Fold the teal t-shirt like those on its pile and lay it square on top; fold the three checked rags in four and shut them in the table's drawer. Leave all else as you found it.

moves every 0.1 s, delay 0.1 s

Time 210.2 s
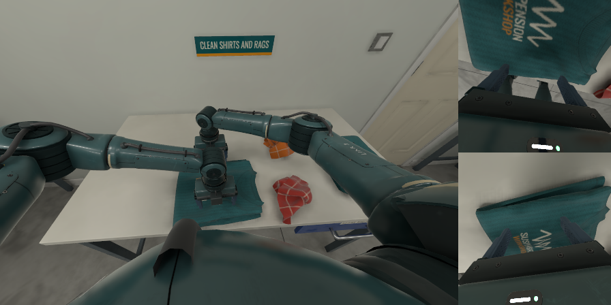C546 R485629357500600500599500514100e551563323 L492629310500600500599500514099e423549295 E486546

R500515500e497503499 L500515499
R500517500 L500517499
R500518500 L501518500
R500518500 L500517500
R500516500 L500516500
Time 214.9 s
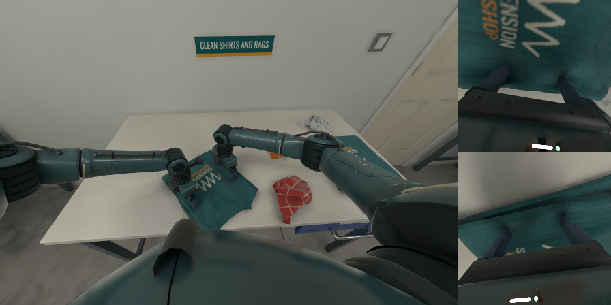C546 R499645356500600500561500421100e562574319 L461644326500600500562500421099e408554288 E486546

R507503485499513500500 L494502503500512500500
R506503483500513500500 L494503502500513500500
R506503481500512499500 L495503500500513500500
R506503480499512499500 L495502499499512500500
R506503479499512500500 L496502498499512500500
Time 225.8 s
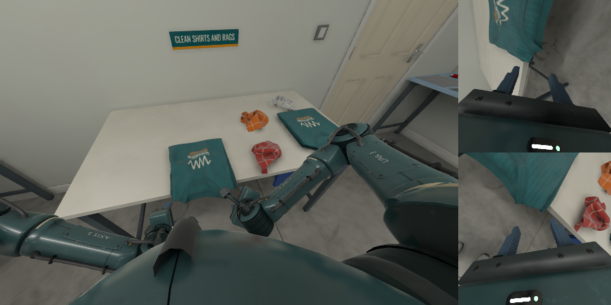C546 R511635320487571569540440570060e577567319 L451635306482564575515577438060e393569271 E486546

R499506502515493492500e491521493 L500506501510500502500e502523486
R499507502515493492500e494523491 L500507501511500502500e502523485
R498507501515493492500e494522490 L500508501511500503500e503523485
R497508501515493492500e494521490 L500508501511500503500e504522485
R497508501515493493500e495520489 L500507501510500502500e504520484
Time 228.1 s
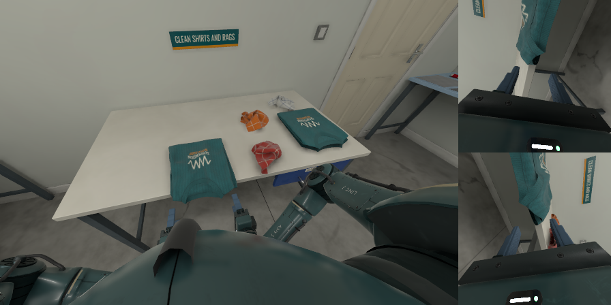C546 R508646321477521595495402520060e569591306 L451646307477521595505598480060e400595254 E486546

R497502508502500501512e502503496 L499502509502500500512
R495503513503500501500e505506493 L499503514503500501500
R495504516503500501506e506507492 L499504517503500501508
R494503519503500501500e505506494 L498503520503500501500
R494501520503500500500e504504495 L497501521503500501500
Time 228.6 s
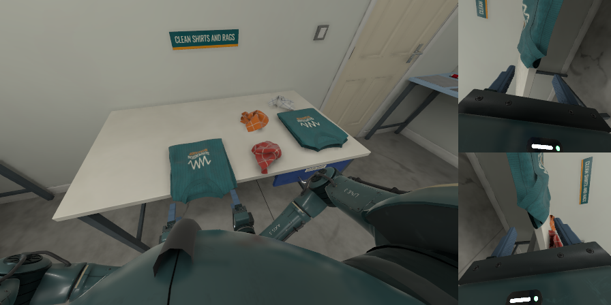C546 R506647326477517596496401516078e571593304 L451647313477517596504599484078e401596255 E486546

R494500521502500500500 L496500522
R495500521 L496500521
R495500520 L495500520
R495500518 L495500518
R496500515 L496500515
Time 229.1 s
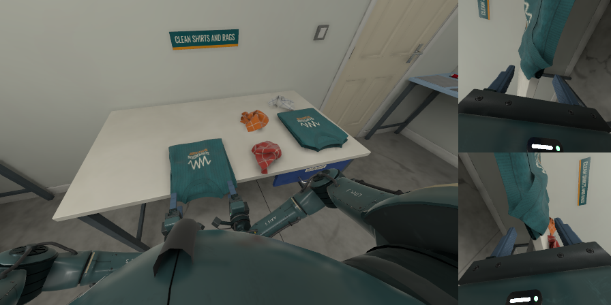C546 R503647337477514596497401513078e571593304 L449647324477514596503599486078e403594259 E486546

R498500511 L497500510
R499500506 L498500506
hold
hold
hold
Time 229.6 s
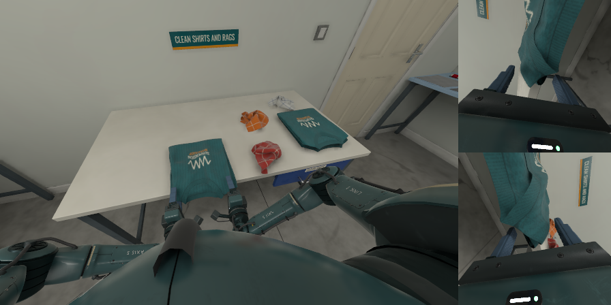C546 R502647342477514596497401513078e571592305 L447647329477514596503599486078e403594260 E486546

hold
R500499500500500500486 L500499499500500500486
R500498500500500500472 L500498500500500500472
R500498500 L500498500
R500498500500500500469 L500498500500500500470
R500498500 L500498500
R500498500500500500490 L500498500500500500474
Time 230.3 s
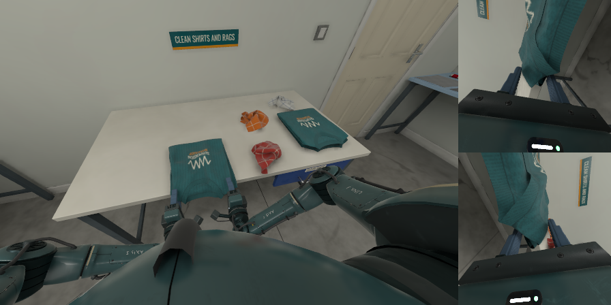C546 R502647342477514596497401513049e571592305 L447646329477514596503599486048e403593260 E486546

R500498500500500500490 L500498500
R500497500500500500490 L500498500500500500490
R500497500500500500490 L500498500500500500490
R500498500500500500490 L500498500500500500490
R500499500500500500490 L499499500500500500494
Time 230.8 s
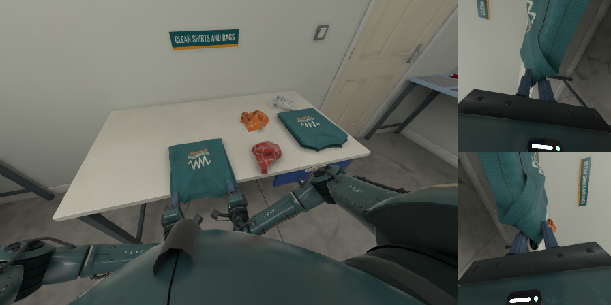C546 R502645342477514596497401514029e572592306 L447645329477514596503599486012e402593260 E486546

R500500500500500500490 L499500500500500500495
R500500500500500500490 L500500500
R500500500500500500492
R500500500500500500494
R500500500500500500495
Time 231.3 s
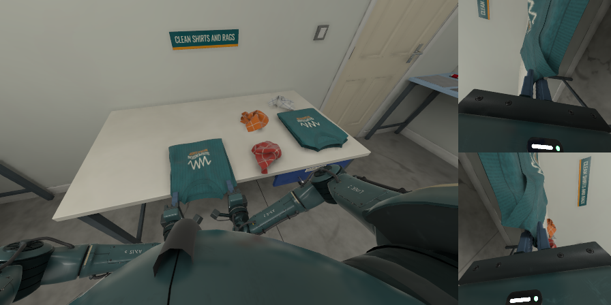C546 R502645342477514596497401513010e572591306 L447645329477514596503599486007e402593260 E486546

hold
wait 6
R500494501498500500500 L499494501499500500500e497494504
R499488502497500499500 L499487502497500499500
R499480505495500499500e507485510 L498480505495500499500
R500476507494500499500e510481512 L497476507494500499500
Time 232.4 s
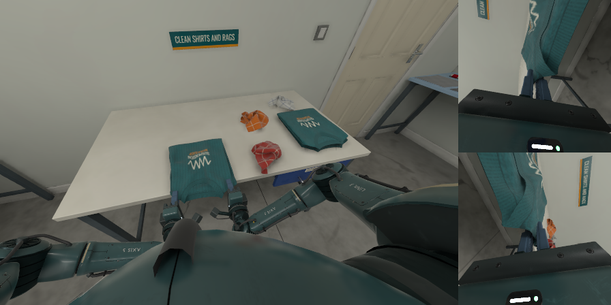C546 R502643342477516596496401516008e573590307 L447643329477516596504599484007e400591261 E486546

R499473510494500498500e511479512 L497473510494500498500
R498472512493500498500e510478511 L497472512493500498500
R496472515493500498500 L496472515493500498500
R496473517493500498500 L495473517493500498500
R496473518493500498500 L495473518493500499500
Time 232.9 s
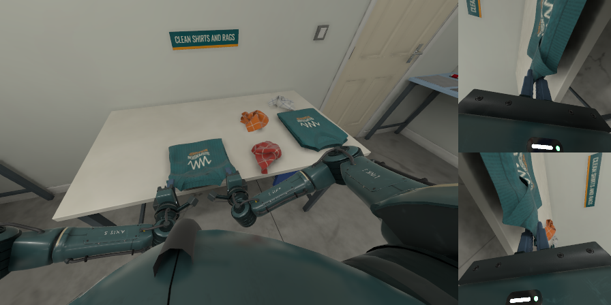C546 R501629348478528593493404528008e578579313 L445629335477529593507596472007e393581263 E486546

R495473519493499499500 L495473519493500499500
R494473520493500499500e503476510 L496474520493500498500
R494474521492500498500e501475510 L496474521493500498500e495476510
R494474520492500498500e500475509 L495474521492500498500
R495474519493500498500 L495474520492500498500
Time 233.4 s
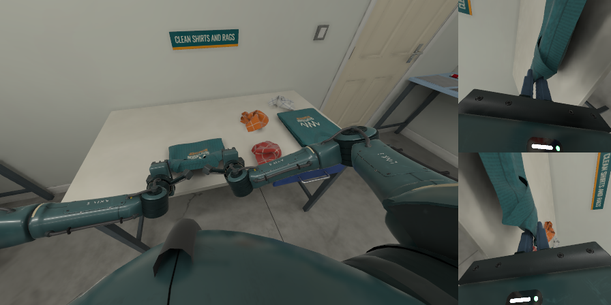C546 R498614359479541589490409540008e580567318 L443614345478541589510591460007e390569267 E486546

R495473519493500498500 L495474519493500499500
R495473519493500499500 L495473519493500499500
R496473520493500499500 L495473520493500498500
R496473520493500498500 L495473520493500498500
R495472520493500498500 L495473520493500499500
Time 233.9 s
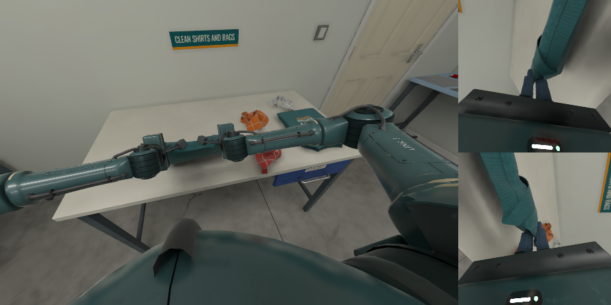C546 R496600369480553582488415552008e580555321 L440600356480553582513584448007e389558272 E486546

R494472520493500498500 L495473521493500499500e505478510
R495472519493500499500 L496473520493501498500e505477509
R495472518493500499500 L496472518493500498500
R496472515493500498500 L496472514493500498500
R497471511494500498500 L497471511494500498500
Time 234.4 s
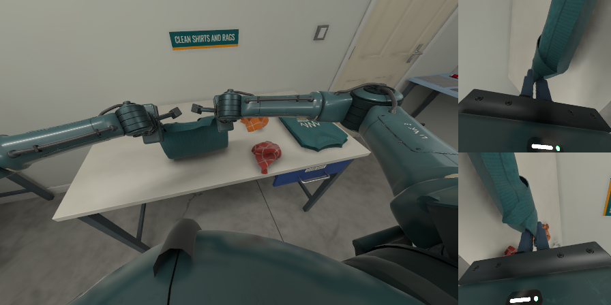C546 R493586380482564575485423562008e576545323 L438586366482564574515577438007e391547276 E486546

R498470507495500499500e494480501 L498470508495500499500e503490503
R499468505496500499500e498487500 L499468506496500500500e506482505
R499468504497500499500e496483500 L499468504497500500500e506478504
R499468504498500499500e496480499 L499466504498500500500
R499466504498500499500e494480499 L499467503498500499500
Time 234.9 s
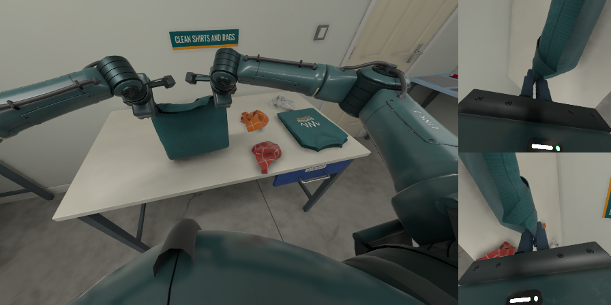C546 R492571384483571569484429569008e573536324 L437571370483570569516571431007e394537279 E486546

R499466503 L499466503498500499500
R500467502498500500500 L499467502498500500500
R500470501498500500500 L499470501498500500500
R500475500498500500500 L500476501498499500500
R500482500 L500482501
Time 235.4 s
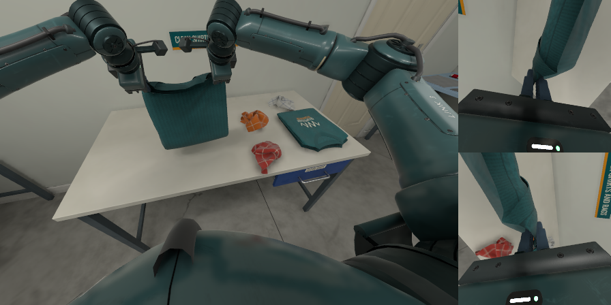C546 R492552385484573566483432571008e569527323 L437552372484573566517568429007e397529281 E486546

R500490500 L500490500499500500500
R500497500
L500500500
hold
hold
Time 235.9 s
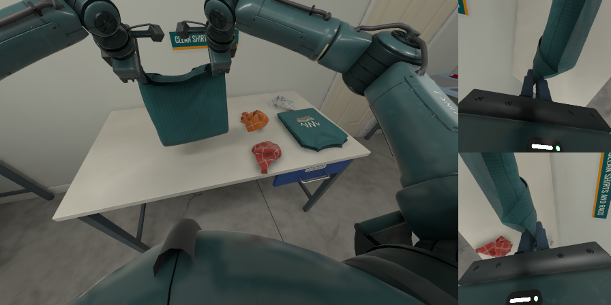C546 R492547385484574565483433572008e568525323 L437547372484575565517567427007e399527281 E486546

hold
hold
hold
hold
hold
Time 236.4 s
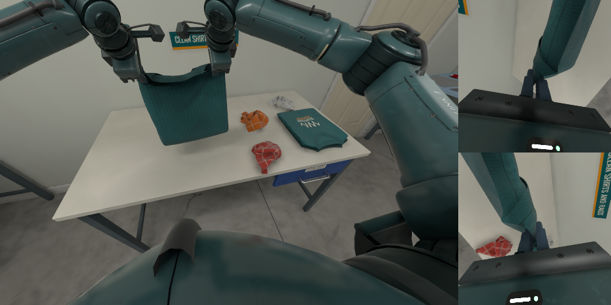C546 R492547385484574565483433572008e568525323 L437547372484574565517567428007e399527281 E486546

hold
hold
hold
hold
hold
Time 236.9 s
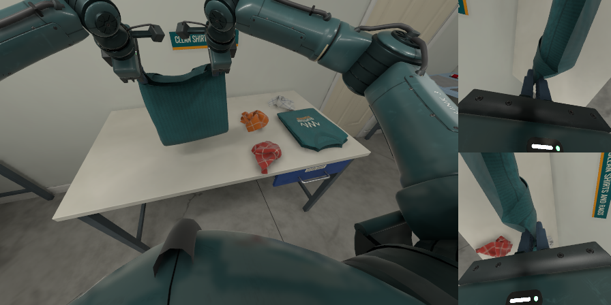C546 R492547385484574565483433572008e568525323 L437547372484574565517567428007e399527281 E486546

hold
hold
hold
hold
hold
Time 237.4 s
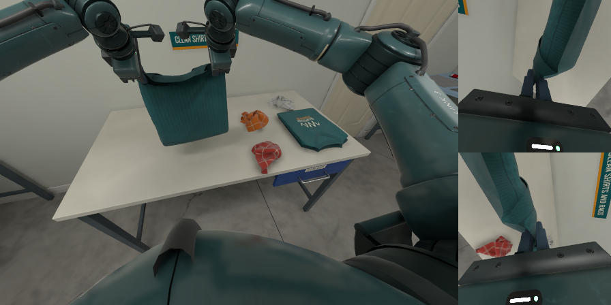C546 R492547385484574565483433572008e568525323 L437547372484574565517567428007e399527281 E486546

hold
hold
B501499500
B501498500
B501496500
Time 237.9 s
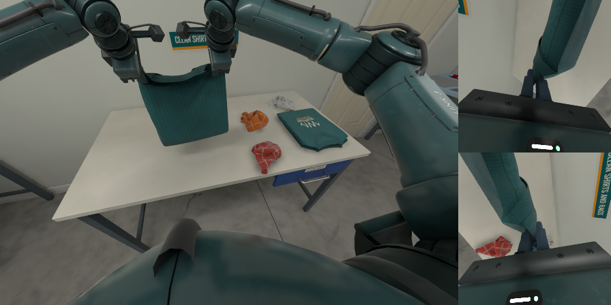C546 R492547385484574565483433572008e568525323 L437547372484574565517567428007e399527281 E486546

B501494500
B502491500
B502489500
B502487500
B503486500
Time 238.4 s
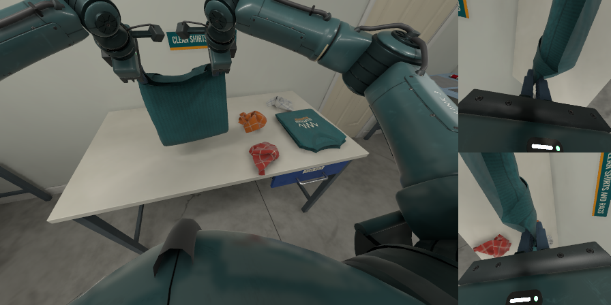C546 R492547385484574565483433572008e568525323 L437547372484574565517567428007e398527281 E486546

B504484500
B504481500
B504479500
B504478499
B505476499
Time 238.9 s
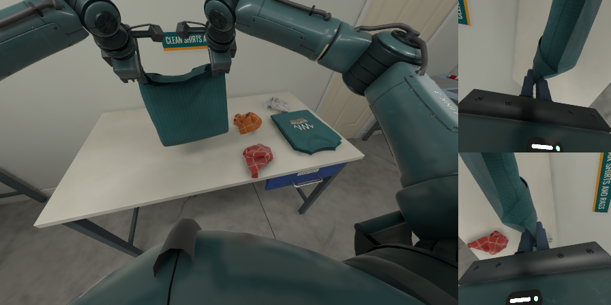C546 R492547385484574565483433572008e568525323 L437547372484574565517567428007e399527281 E486546

B505474500
B506473500
B506471500
B506469499
B506468500
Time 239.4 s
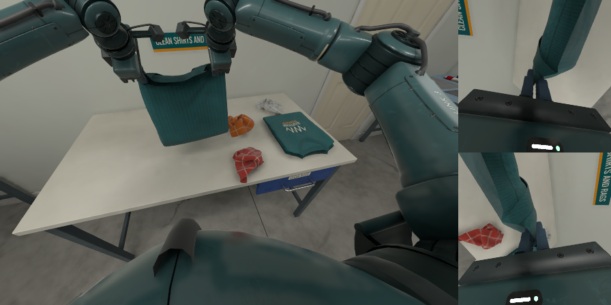C546 R492547385484574565483433572008e567525322 L437547372484574565517567428007e397527281 E486546

B507467500
B507466500
B507464499
B507463499
B508462499
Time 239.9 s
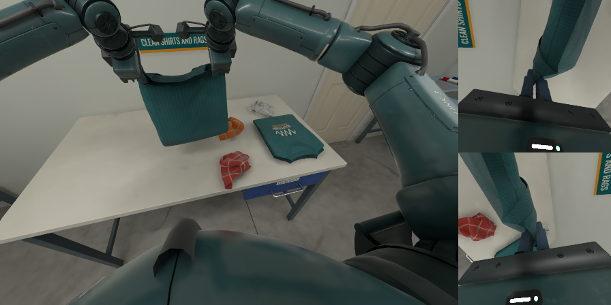C546 R492547385484574565483433572008e569525323 L437547372484574565517567428007e399527281 E486546

B508462500
B508461500
B508460500
B508460499
B508459499
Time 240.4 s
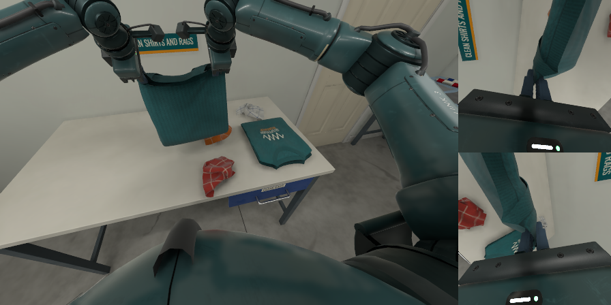C546 R492547385484574565483433572008e566525322 L437547372484574565517567428007e397527280 E486546

B508459500
B509458500
B509459500
B508459499
B508459499
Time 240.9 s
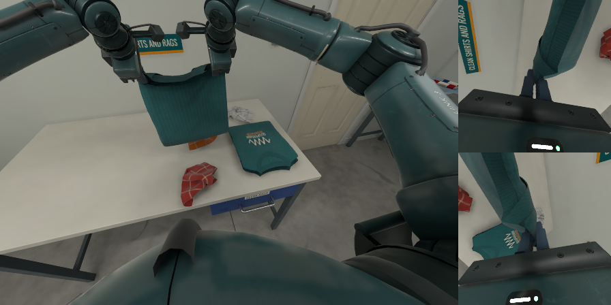C546 R492547385484574565483433572008e566525322 L437547372484574565517567428007e397527280 E486546

B508458499
B509459500
B508459500
B508460500
B508461499
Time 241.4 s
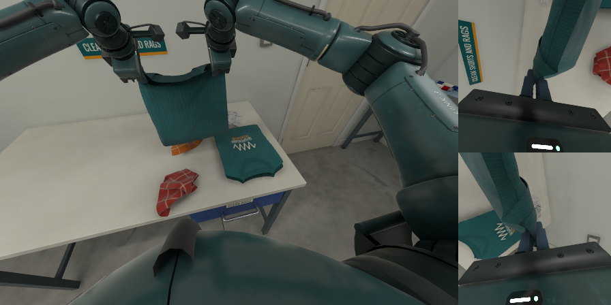C546 R492547385484574565483433572008e568525323 L437547372484574565517567428007e399527281 E486546

B508462499
B508462500
B507463500
B507464500
B507466499
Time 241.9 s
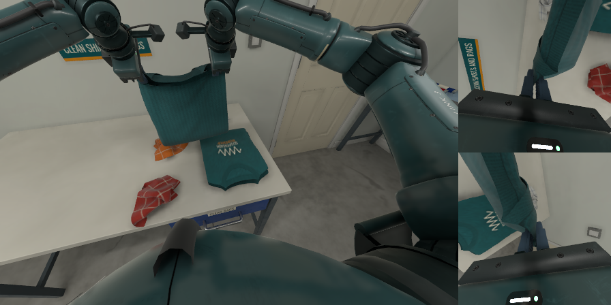C546 R492547385484574565483433572008e566525322 L437547372484574565517567428007e397527280 E486546

B507467500
B507468500
B506469500
B506471499
B505473499
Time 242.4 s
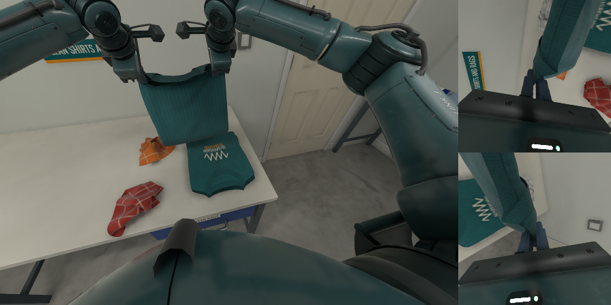C546 R492547385484574565483433572008e567525322 L437547372484574565517567428007e397527280 E486546

B505474500
B505476500
B505478500
B504480500
B504481500
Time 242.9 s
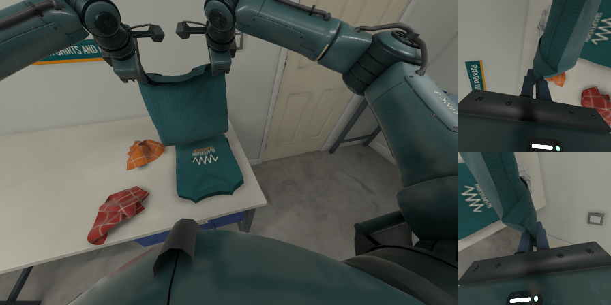C546 R492547385484574565483433572008e567525322 L437547372484574565517567428007e398527281 E486546

B503483499
B503485499
B503487500
B502489500
B501492500
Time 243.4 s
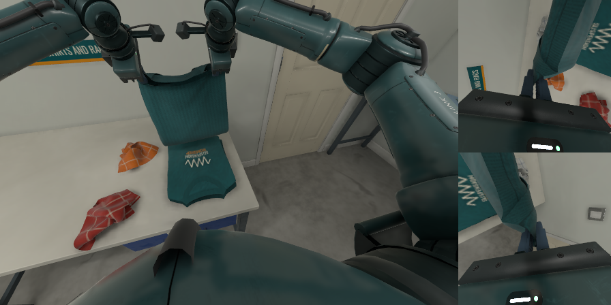C546 R492547385484574565483433572008e568525323 L437547372484574565517567428007e398527281 E486546

B501494500
B501496500
hold
hold
hold
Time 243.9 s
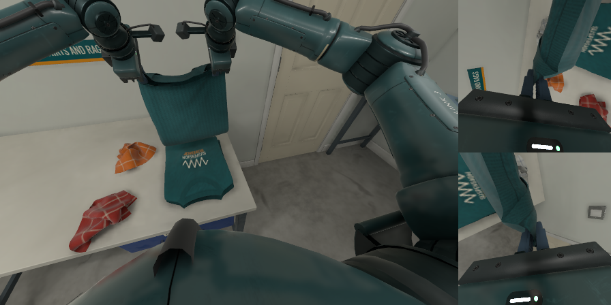C546 R492547385484574565483433572008e568525323 L437547372484574565517567428007e399527281 E486546

hold
hold
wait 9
R497500504 L497500504
R494501509 L494500508
R491502514 L492501513
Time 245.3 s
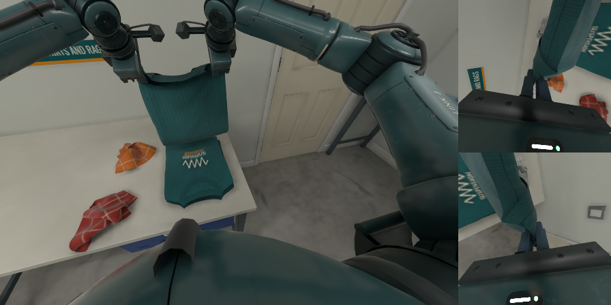C546 R491547386484574565483433572008e568525323 L436547373484574565517567428007e399527281 E486546

R489503517 L490502516
R488504519 L489504518
R488506519500499500500 L489505519500499500500
R488507518 L489505518
R489508518 L490506517
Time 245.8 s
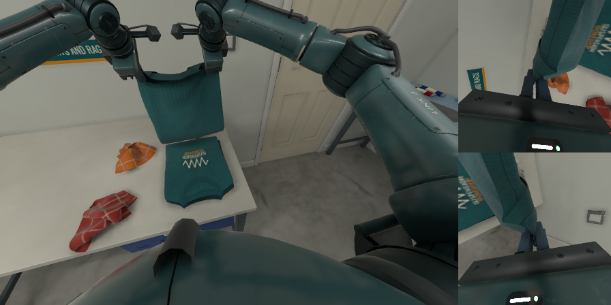C546 R486549394484574565483433572008e559526324 L432549380484575565517566427007e402528284 E486546

R490509517 L490507516
R491510516 L491509516
R493511515 L492510515
R493513514 L494512513501500500500
R494515512 L495515512
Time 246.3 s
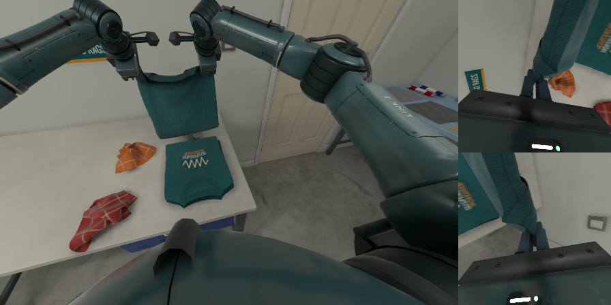C546 R481554403483574565482433572008e549529324 L426553389483575564518566427007e407531287 E486546

R495516510 L494517510
R496514507 L496514508
R497511505 L498511505
R499505503 L499505502
hold
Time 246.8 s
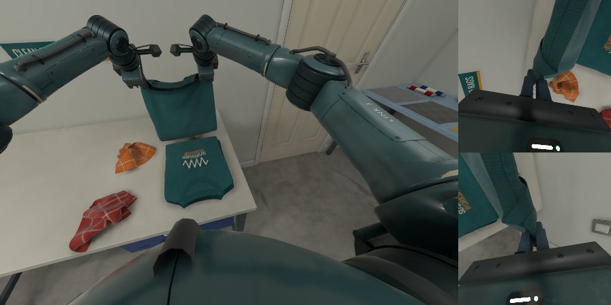C546 R478562409484574565482433572008e543533324 L424561395483574565518567428007e409534289 E486546

hold
L500500500
hold
R500500499
hold
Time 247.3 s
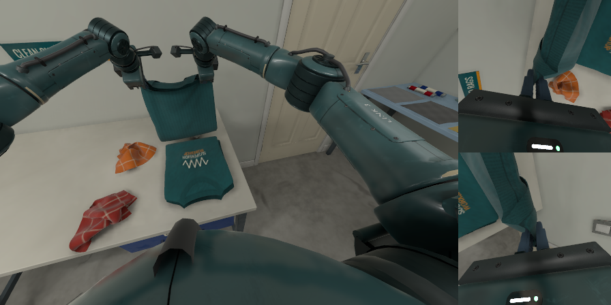C546 R478563409483574565482433572008e543533324 L423561395483574565518567428007e409535289 E486546

hold
hold
hold
hold
hold
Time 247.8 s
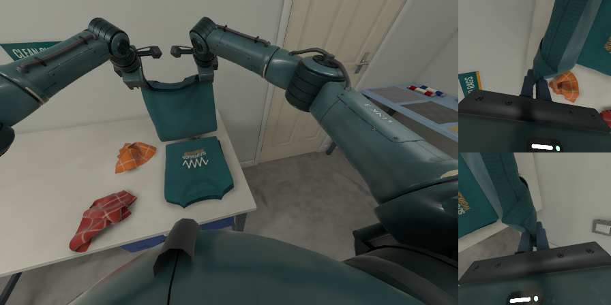C546 R478563409483574565482433572008e543533324 L423561395483574565518567428007e409535289 E486546

hold
R500503500 L500504500
R500508501 L500508499
R500513502 L500513498
R500515501 L501515498
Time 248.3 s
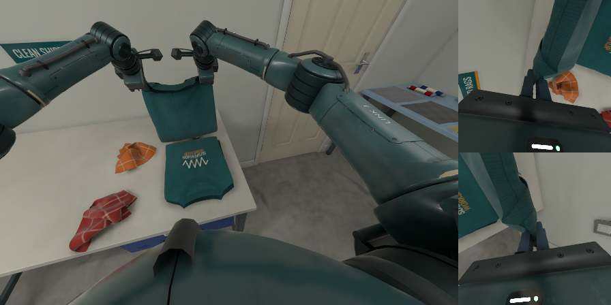C546 R478565409484574565482433572008e543534324 L423564395483574565518567428007e409536289 E486546

R500515497 L501515495e494504498
R502514493e510503502 L502513492e490503494
R504512488 L504512487
R505510483 L505512483
R506511481 L505511480
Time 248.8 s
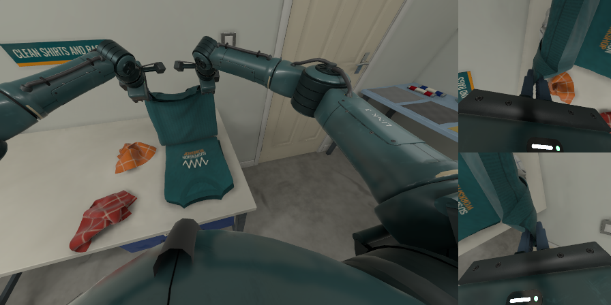C546 R479573406483574565482433572008e547537325 L425571390483574565518567428007e405539287 E486546

R506510480 L505510480
R505511482 L505511482500500499500
R505512483500500500500 L505512484
R505512485501500500500 L504512484501500500500
R505512485 L505511485
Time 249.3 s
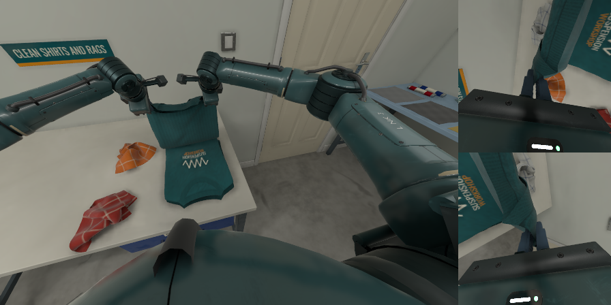C546 R482579396483574566482432571008e557540326 L427577381484574566518568429007e397542282 E486546

R505512485501500500500 L504512485501500500500
R504512485501500500500 L504512485501500500500
R505512485501500500500 L504512485501500501500
R505512485501500501500e512503499 L505512485501500501500e493504493
R505513485501500501500 L505513485501500500500e493503493
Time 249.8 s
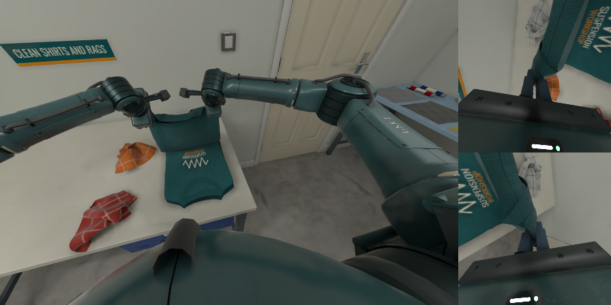C546 R484585388483572568482430569008e564543325 L430583373483572568517570431007e393545278 E486546

R504512486501500500500 L505512485501500500500
R504512486501500500500 L504512486501500500500
R504511487501500500500 L504511488501500500500
R504509490501500500500 L503509490
R502506493 L502506492501500500500
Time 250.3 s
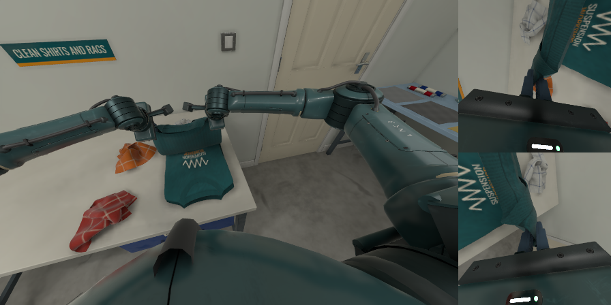C546 R487591381482570569483428568008e568546325 L432590366483570569517572432007e389548274 E486546

hold
R500501499
L500500500
hold
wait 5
R501502497 L501502497
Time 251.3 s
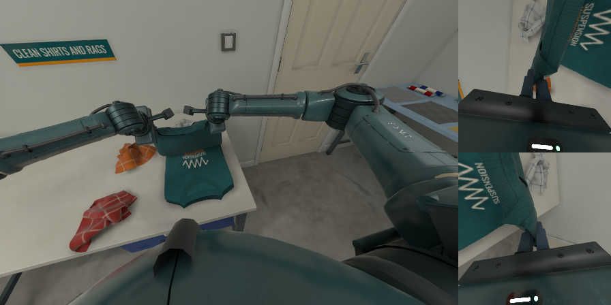C546 R487592380482570570483428567008e569547325 L432591364483569570517572433007e388549273 E486546

R502505495501500501500 L502505494
R503508492 L502508492501500501500
R504509491502500500500 L503509490502500501500
R504511489502500500500 L504510489
R504512488502500501500 L504512488502500500500
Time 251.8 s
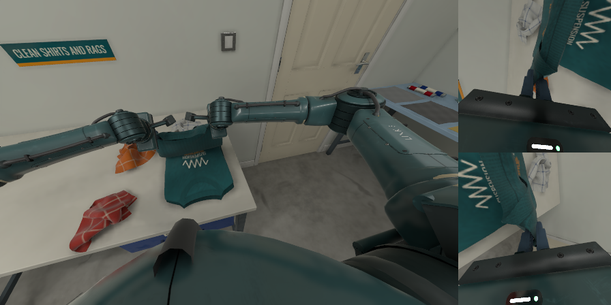C546 R488595377482568571483427566008e571548324 L433594361482568571517573434007e388551272 E486546

R504512488502500501500 L504513487502500500500
R504512488 L504512487502500500500
R504512487502500500500 L504512488
R504512488 L504512488502499501500
R504513488502500501500 L504513488
